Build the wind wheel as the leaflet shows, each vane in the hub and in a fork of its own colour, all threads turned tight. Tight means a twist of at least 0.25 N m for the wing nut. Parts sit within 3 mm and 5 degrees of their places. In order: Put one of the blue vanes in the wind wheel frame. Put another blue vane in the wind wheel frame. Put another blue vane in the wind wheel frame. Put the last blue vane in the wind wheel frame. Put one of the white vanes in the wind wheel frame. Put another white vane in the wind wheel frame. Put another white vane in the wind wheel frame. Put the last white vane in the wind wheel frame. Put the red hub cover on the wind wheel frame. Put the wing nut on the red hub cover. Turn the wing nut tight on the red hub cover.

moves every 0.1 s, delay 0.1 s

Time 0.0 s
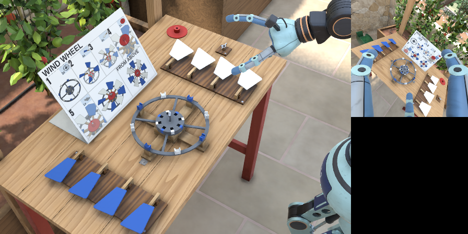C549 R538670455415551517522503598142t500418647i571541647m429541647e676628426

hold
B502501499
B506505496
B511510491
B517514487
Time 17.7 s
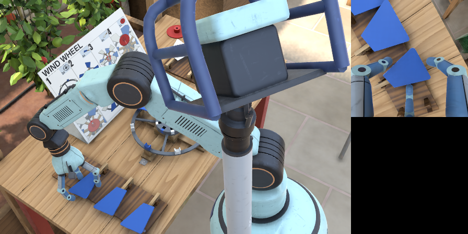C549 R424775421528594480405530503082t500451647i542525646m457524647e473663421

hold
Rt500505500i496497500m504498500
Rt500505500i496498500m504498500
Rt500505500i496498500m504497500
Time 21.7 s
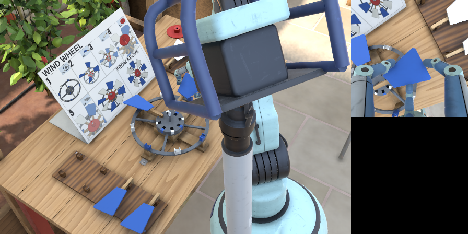C549 R509761513472594520596529498069t500457646i536520646m462521646e533634447

R499511500
hold
hold
hold
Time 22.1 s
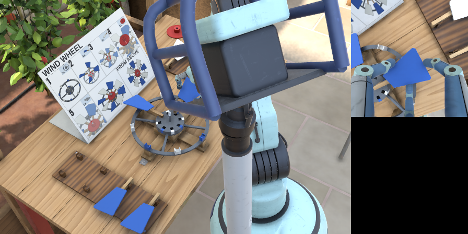C549 R509764513472594520596529498069t500457646i536520646m462521646e532635449

R500500500
hold
hold
hold
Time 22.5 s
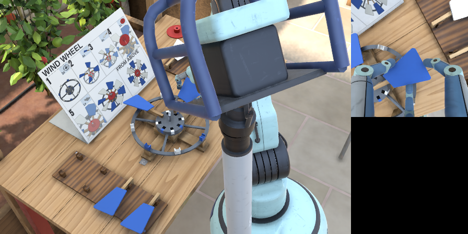C549 R509764513472594521596529498069t500457646i536520646m462521646e532635449

hold
hold
R501501499499500500500
R501502498498500500500
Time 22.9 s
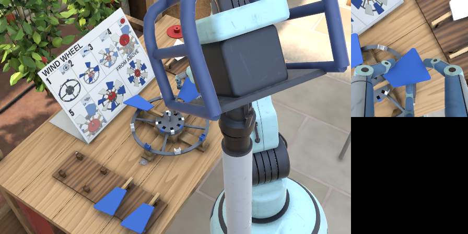C549 R509764513472594520596529498069t500457646i536520646m462521646e532635449

R500502499
R500502500
R500502500
R500502499
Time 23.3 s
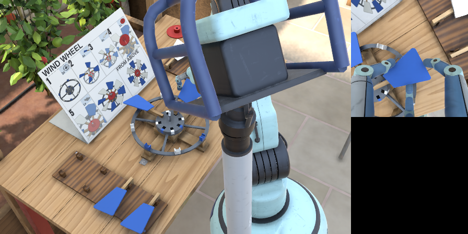C549 R509765513472594519596529497069t500457646i536520646m462521646e532636449

R500503499
R500503500
R500504500
R500504500i497497500m506496499
